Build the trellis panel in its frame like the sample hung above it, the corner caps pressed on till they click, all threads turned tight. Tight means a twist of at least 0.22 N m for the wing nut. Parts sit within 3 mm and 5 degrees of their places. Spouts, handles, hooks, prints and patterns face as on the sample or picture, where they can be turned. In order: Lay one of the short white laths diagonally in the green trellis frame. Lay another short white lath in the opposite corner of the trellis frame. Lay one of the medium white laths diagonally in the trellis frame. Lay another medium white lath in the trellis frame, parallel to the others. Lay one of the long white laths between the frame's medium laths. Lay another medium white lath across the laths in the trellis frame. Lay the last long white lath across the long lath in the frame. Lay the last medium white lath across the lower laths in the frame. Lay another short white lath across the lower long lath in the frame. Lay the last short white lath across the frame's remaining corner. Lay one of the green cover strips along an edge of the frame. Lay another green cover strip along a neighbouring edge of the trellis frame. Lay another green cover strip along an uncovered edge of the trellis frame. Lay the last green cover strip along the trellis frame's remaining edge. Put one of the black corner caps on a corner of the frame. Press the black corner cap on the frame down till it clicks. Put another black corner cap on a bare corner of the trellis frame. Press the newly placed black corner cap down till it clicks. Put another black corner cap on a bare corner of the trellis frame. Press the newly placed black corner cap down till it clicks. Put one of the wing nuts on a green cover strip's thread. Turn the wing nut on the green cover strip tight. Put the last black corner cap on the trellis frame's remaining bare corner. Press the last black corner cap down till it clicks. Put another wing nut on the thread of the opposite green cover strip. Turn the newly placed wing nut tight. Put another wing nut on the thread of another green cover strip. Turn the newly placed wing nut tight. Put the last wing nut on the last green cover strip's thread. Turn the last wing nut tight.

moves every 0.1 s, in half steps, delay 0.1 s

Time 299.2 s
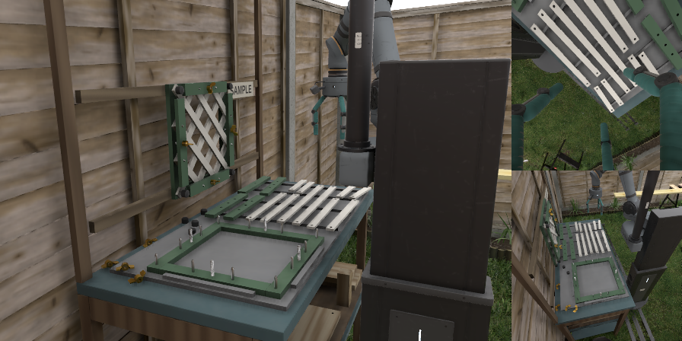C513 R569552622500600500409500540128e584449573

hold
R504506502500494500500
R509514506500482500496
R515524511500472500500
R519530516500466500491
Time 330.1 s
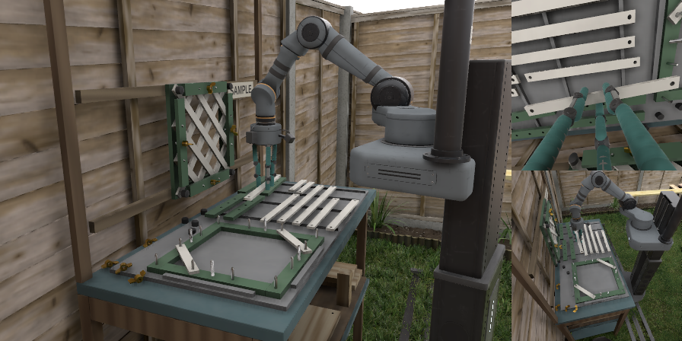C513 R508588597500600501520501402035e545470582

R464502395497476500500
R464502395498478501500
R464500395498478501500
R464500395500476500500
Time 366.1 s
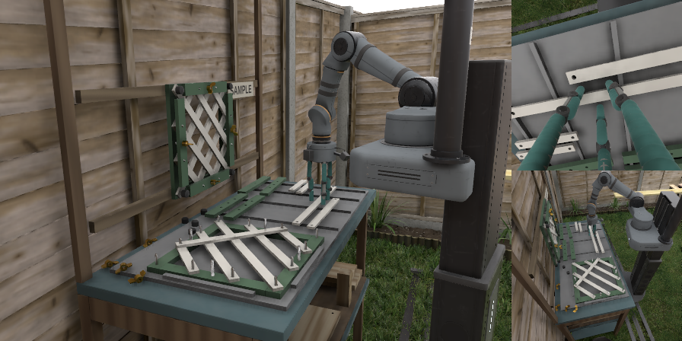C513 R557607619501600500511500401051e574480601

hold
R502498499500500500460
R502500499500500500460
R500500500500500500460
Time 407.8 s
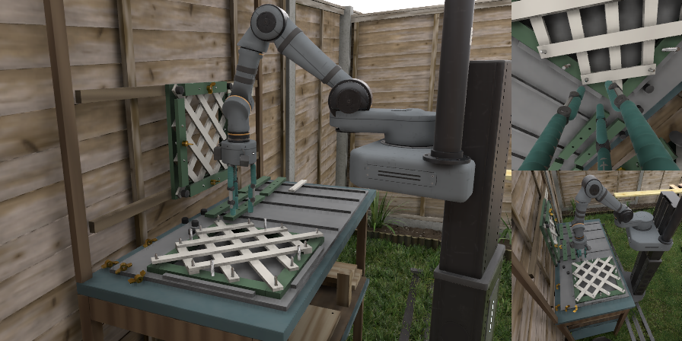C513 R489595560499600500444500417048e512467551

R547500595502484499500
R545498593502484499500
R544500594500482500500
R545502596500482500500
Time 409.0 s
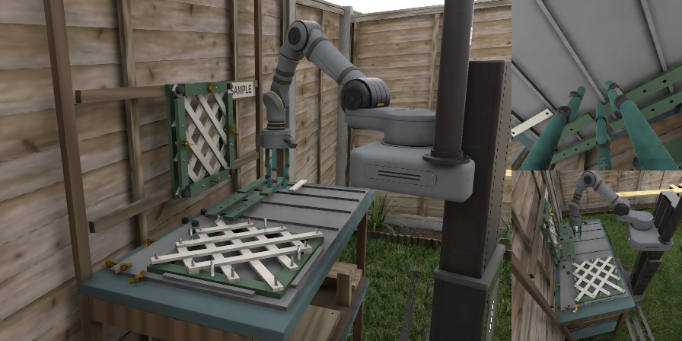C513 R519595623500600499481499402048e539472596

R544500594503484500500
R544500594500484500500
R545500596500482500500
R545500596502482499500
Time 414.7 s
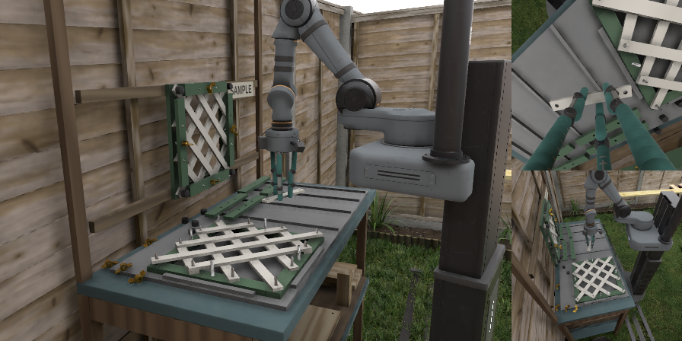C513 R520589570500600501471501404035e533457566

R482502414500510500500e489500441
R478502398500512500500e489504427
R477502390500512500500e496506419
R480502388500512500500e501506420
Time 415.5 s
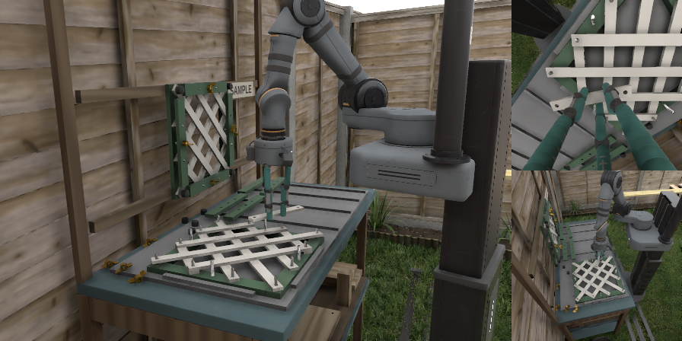C513 R512589527500600502454502411035e531460536

R477500390498514501500
R477500390498514501500
R476500392498512501500
R476500392498512501500
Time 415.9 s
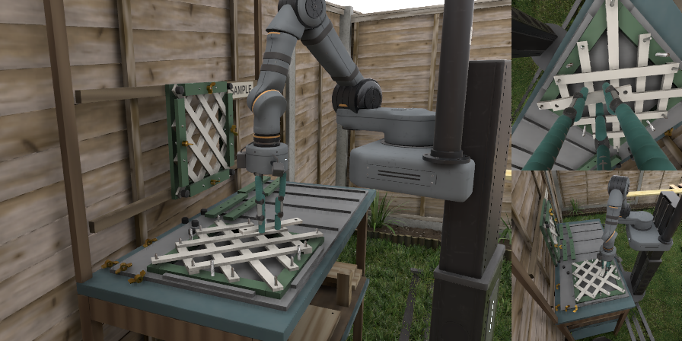C513 R507589503500600501445501416035e529462519

R477500393498512501500
R480506401498510501500
R483520426498508501500
R490530455498506501500
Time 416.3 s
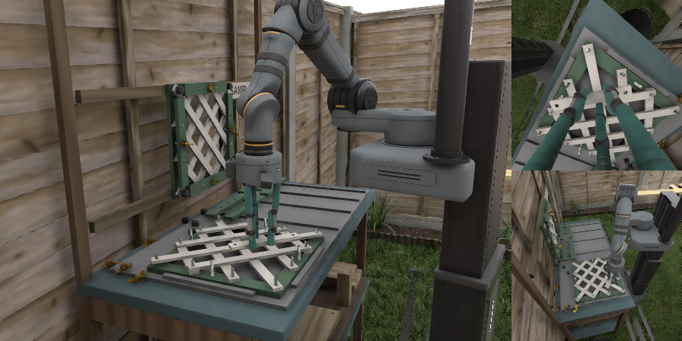C513 R502590480500600501439501421035e526466504

R494530482
R499524498
R501514502
hold
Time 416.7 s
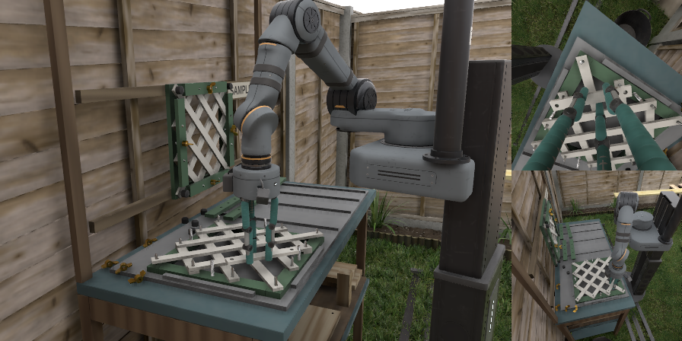C513 R501596477499600501437500422035e523472498

hold
R500506500499500498500
R500512500
R498514501499500498500
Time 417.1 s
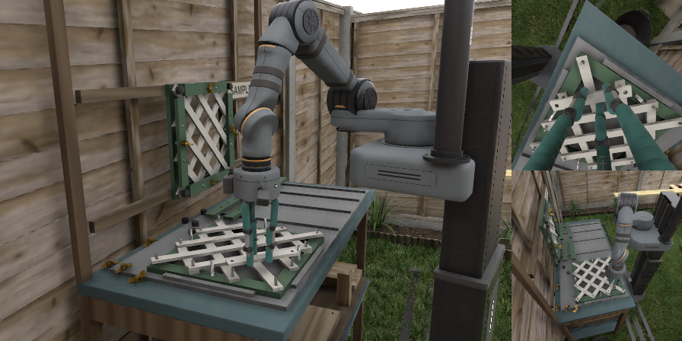C513 R502598476500600500437500422035e523472498

R500514500
R501518502
R500522500
R500520500
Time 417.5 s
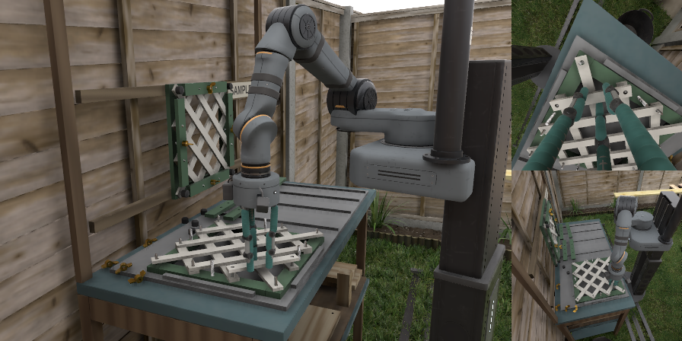C513 R502601477501600500437500422035e521475497

R500518500500498500513
hold
R500502500500500500500
hold
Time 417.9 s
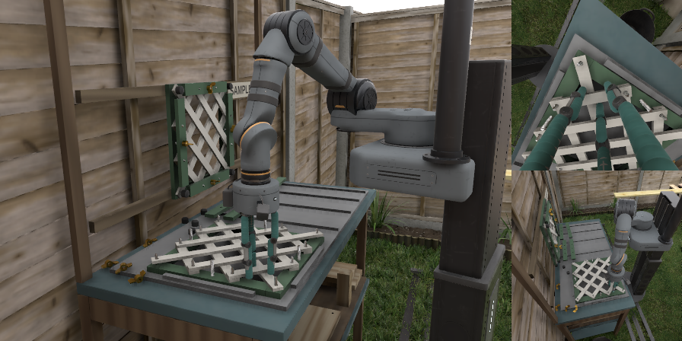C513 R501604477501600500438500422047e520478496

hold
hold
R500488500
R500472503
R499452518500496500500
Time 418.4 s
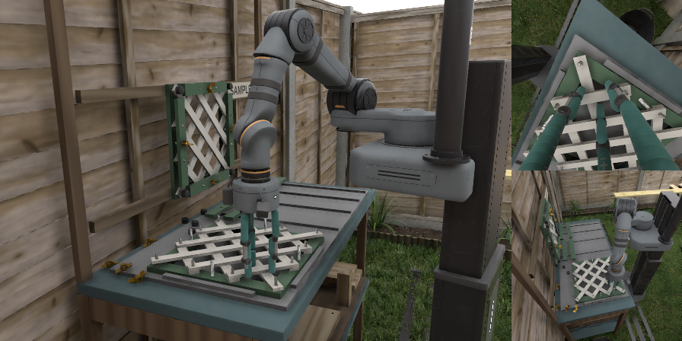C513 R501602477501600500437500422048e520477496

R498440541500494500500
R495456571500488500500
R495480595502484499503
R493494606502482499500
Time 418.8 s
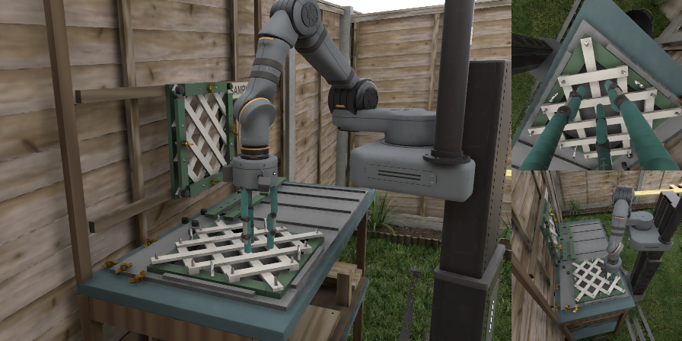C513 R501592488500600500443500418048e524468506

R492498607500480500500
R493500609500480500500
R493500609502482499500
R492500607502482499500
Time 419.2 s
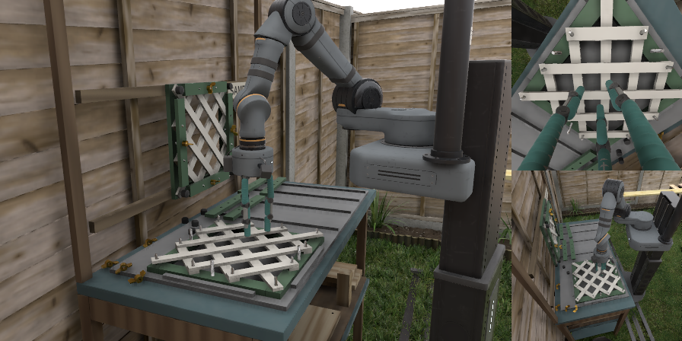C513 R499592515500600500457500410051e523465526

R492500607502482499504
R494500608501480502500
R494500608501480502505
R492500607502482499500
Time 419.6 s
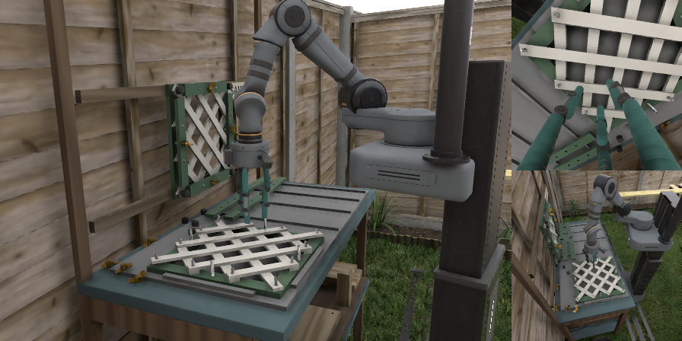C513 R498592536500600500469500405056e523465539

R492500607502482499500
R492500607501480502500
R492498607501480502503
R493498609503480500500
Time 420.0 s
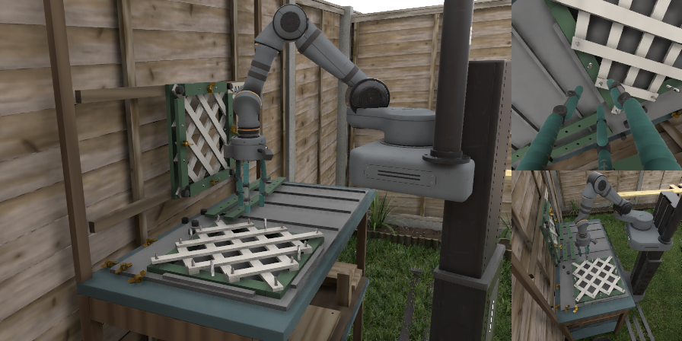C513 R496592560500600500483500401058e525466556

R492500607503480500500
R492500607501482502500
R493500606500482500503
R493500606503482500500
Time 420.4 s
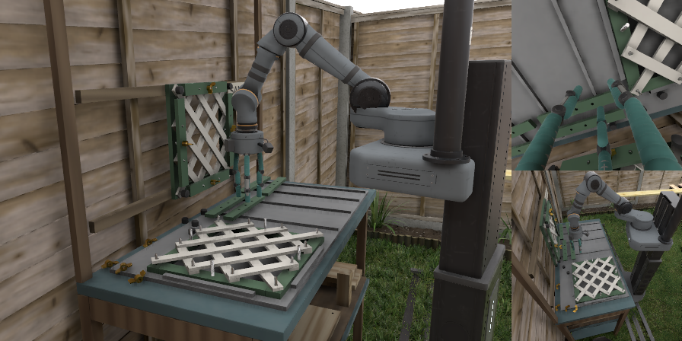C513 R494592584500600500498500400061e527470571

R494504604503482500500
R494518576501486502500
R495534548501492502500
R498536521503496500500
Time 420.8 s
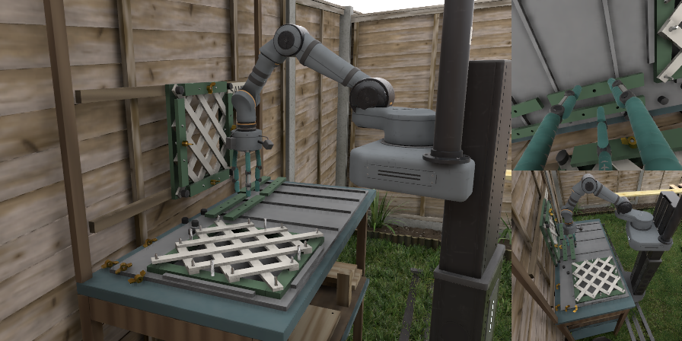C513 R493594603500600499509499400063e528476584

R499530506503498500503
R499516498503500500503
R499506498500500500500
hold
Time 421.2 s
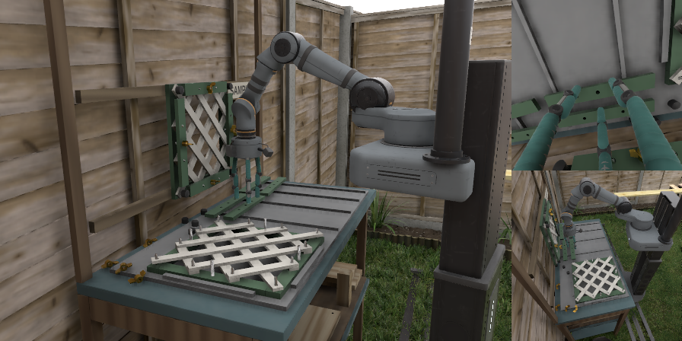C513 R493600604500600501511501401066e526481586

R500500500
hold
hold
R502508499
R502516499
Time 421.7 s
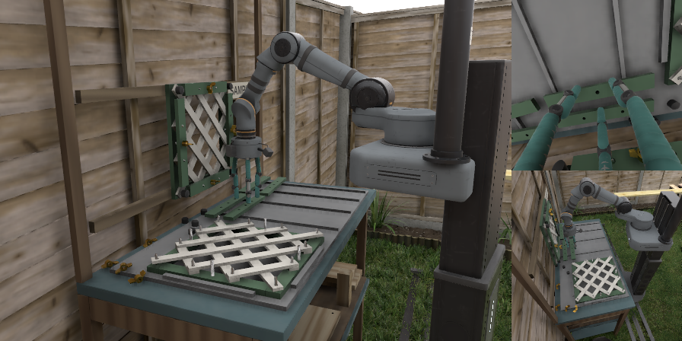C513 R493600604500600500511500401066e526481586

R502524499
R502530499
R500526500
R500518500
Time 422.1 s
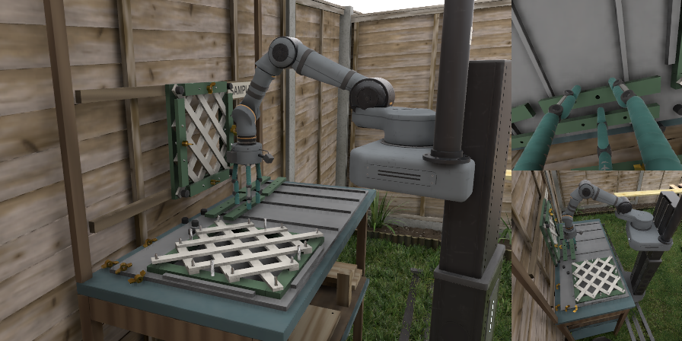C513 R493606604500600500511500401066e525484587

R500508500
hold
R500500500
R500500500500500500460
R500500500500500500460
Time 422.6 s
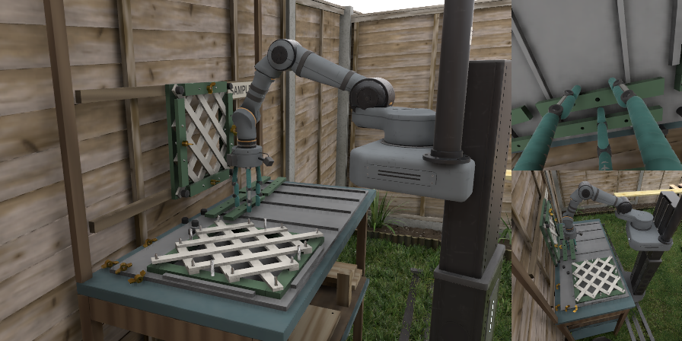C513 R493607604500600500511500401066e524486587

R500500500500500500460
R500500500500500500460
R500500500500500500460
R500500500500500500490
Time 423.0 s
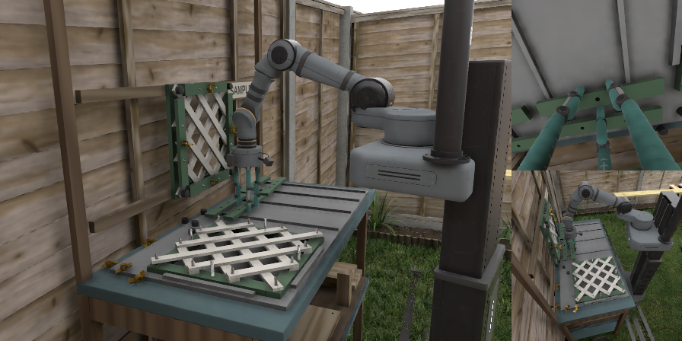C513 R493607604500600500511500401051e524486587

R500500500500500500490
R500500500500500500490
hold
hold
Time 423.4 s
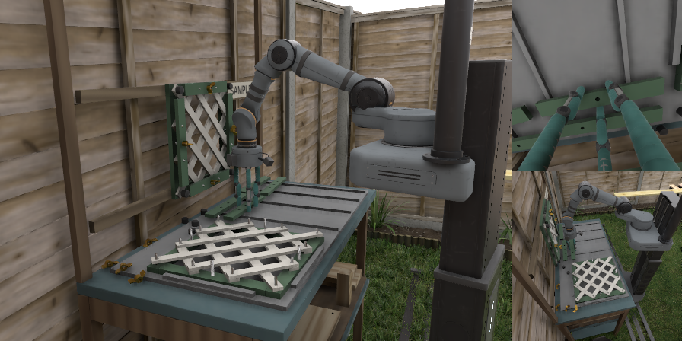C513 R493607604500600500511500401049e524486587

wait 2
R500488500
R499472498
R499448496
R496430491
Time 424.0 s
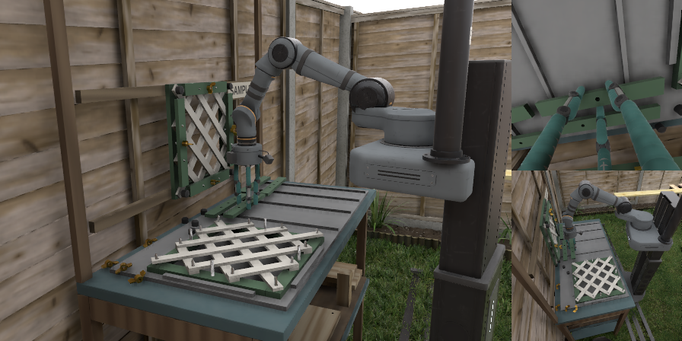C513 R493604604500600500511500401049e525484587

R486428471
R476440446
R464464423
R459486409
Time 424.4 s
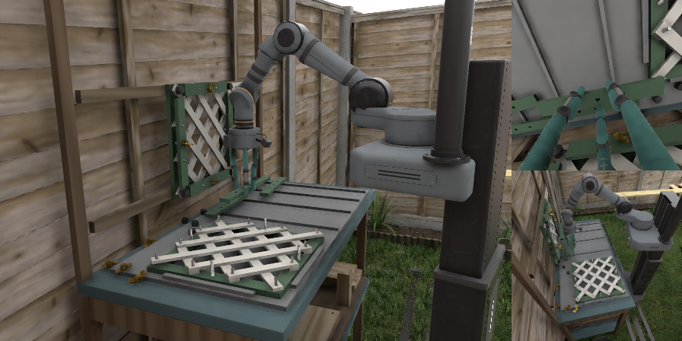C513 R490590598499600500511500401049e528473580

R455498404
R455500404
R457500403
R457500403e475508442
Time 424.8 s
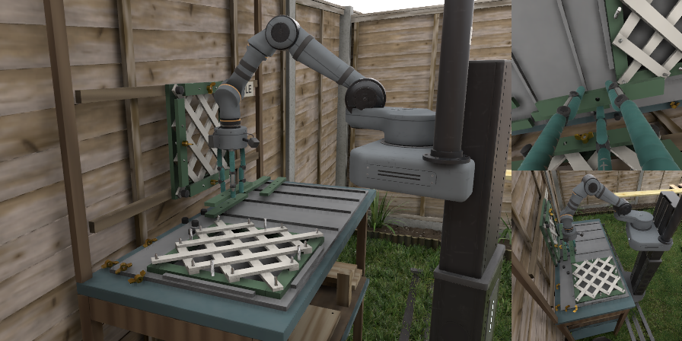C513 R481588577500600501511501401049e521472567

R455500404
R456500406
R455500404
R455502401
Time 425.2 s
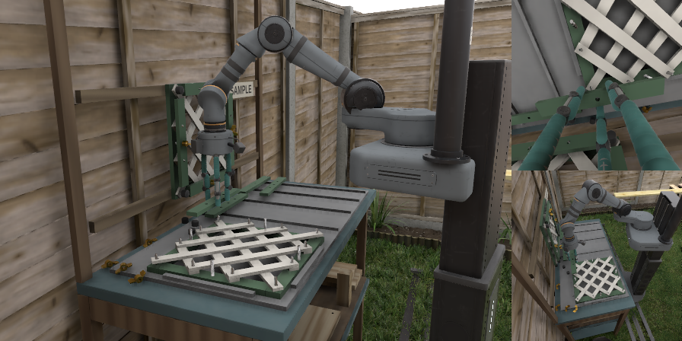C513 R471588556500600501511501401049e514474553

R455500401
R457502407
R465512429
R478524452
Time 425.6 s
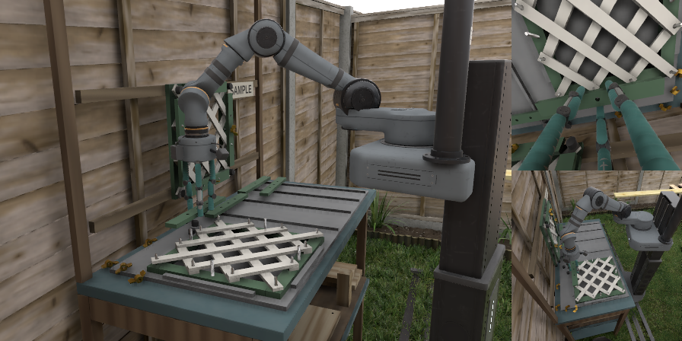C513 R461588534501600501511501401049e507478539

R488526477
R496522495
R500512500
R501504502
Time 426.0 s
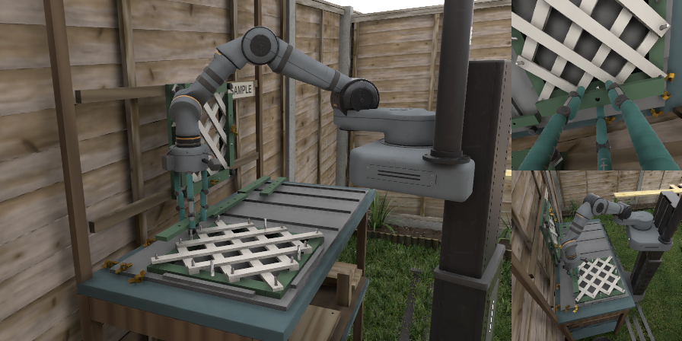C513 R458593528500600500511500401049e503482534

hold
R500500500
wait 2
R499506498
R499512498
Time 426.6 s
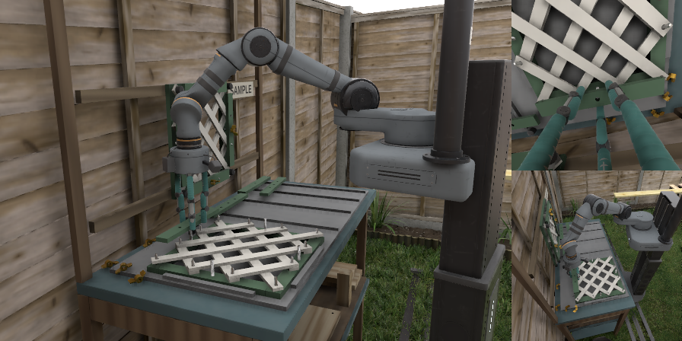C513 R458594528500600500511500401049e503483534

R499516498
R500516500
R500518500
R500520500
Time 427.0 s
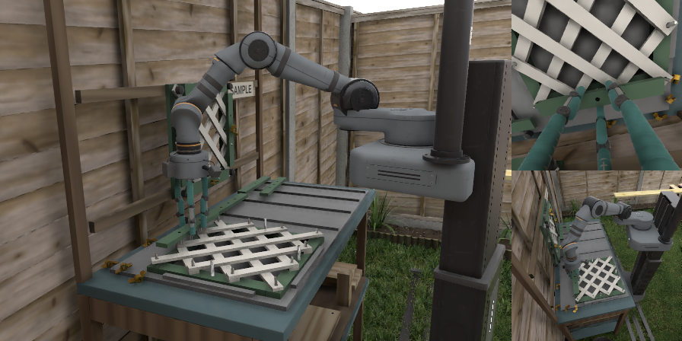C513 R458598528500600500511500401049e502485534

R500520500
R500518500500500500513
R500510500
hold
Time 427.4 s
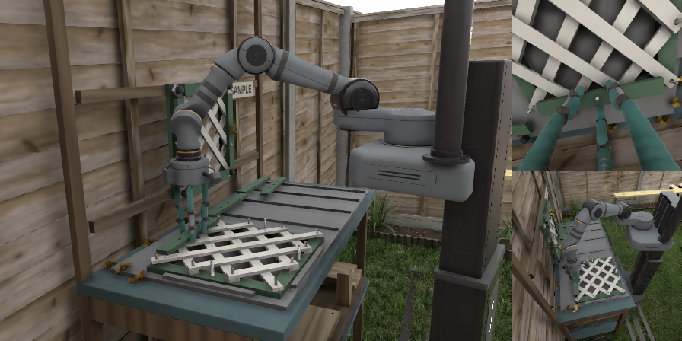C513 R458602528500600500511500401054e501488534

hold
hold
hold
R501490502
R502478506
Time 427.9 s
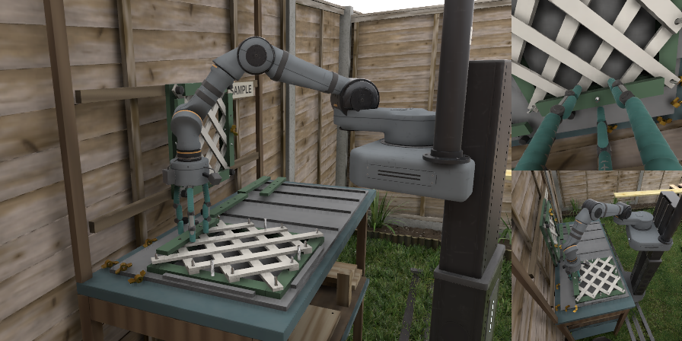C513 R458601528500600500511500401062e501487534

R512468526501500504500
R519468550502500506500
R528478576503500508500
R533490590504500509500
